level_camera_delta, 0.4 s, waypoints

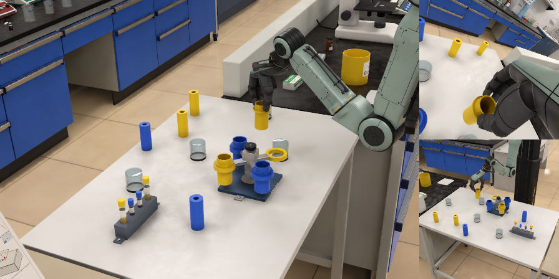R 140 740 1659, -1 100 1, -36 -1 93, 35, tips 20 29 148, 31 83 149, 8 83 150, -13 51 67. Base. Camera 1755, -1 46 89, 100 3 0

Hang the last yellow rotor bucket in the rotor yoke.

R526490356499500499486t503532490i498483495m500484494r500500500 B500500500
